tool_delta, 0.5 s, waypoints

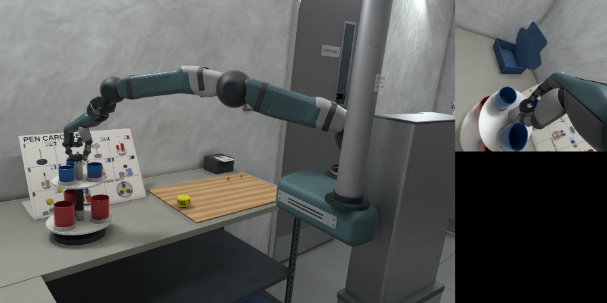R -437 305 1074, 0 100 0, -97 0 23, 19, tips 18 23 124, 14 70 125, 6 44 70. Camera 564, 2 24 97, 100 -7 0

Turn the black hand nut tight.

R500500500500500500489t479509500i519492500m500500499
